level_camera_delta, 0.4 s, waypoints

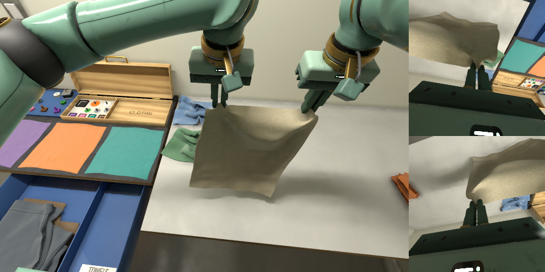R 227 276 325, 1 98 18, -99 0 11, 4. L 33 278 346, 3 99 16, -99 1 11, 7. Base. Head 7 49. Camera 1459, 0 75 66, 100 0 0

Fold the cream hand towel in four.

R501500500500500499497 L498501501501500500501
